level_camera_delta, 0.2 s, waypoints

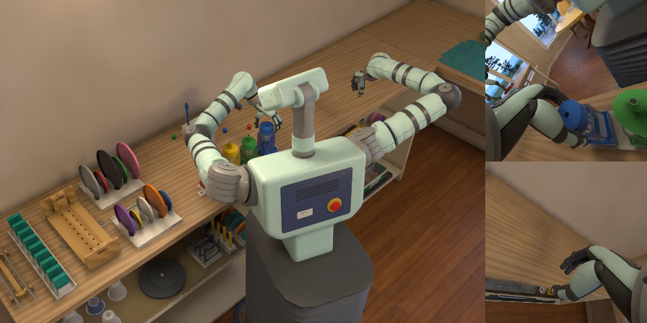R 453 1159 1661, 0 100 1, -23 -1 97, 30, tips 13 18 104, 20 61 105, 6 61 105. L 93 1225 1517, -1 100 0, -96 -1 27, 64, tips 13 -1 105, 20 -77 105, 5 -77 105. Base. Camera 1361, 0 68 73, 100 0 0

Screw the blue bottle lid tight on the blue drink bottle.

R500499499500498499499t500499500i500500500m500501500 L498500500500454500501t499500500i501500500m500499500
